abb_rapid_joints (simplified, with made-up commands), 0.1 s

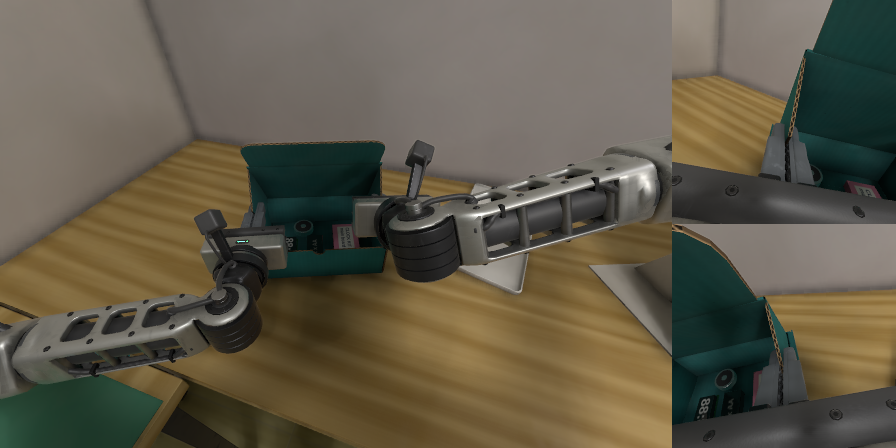R joints 93 36 -109 130 17 -89 106, 484 -105 955, 90 -1 -44, -1 -100 -1, 2. L joints 49 38 -83 124 -33 -85 88, 491 108 937, 100 1 -7, 2 -100 1, 2. Torso joints 363. Base. Head -4 43. Camera 123 -6 1241, 73 -5 -68, -7 -100 0
T_ROB_R: MoveAbsJ [92.7,35.9,-108.6,130.1,17.3,-88.6,105.8], v10, fine, tool0;
T_ROB_R: g_MoveTo 2.1;
T_ROB_L: MoveAbsJ [48.7,37.9,-83.2,124.4,-33.0,-84.9,88.2], v10, fine, tool0;
T_ROB_L: g_MoveTo 2.0;
Set_torso [362.6];
Set_base [0.0,0.0,0.0];
Set_head [-3.9,42.9];

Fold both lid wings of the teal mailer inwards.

T_ROB_R: MoveAbsJ [92.8,36.0,-108.3,130.0,18.5,-88.2,105.6], v30, fine, tool0;
T_ROB_R: g_MoveTo 25.1;
T_ROB_L: MoveAbsJ [48.8,37.8,-83.0,124.6,-32.0,-85.0,87.9], v20, fine, tool0;
T_ROB_L: g_MoveTo 0.1;
Set_base [-0.1,0.0,0.0];
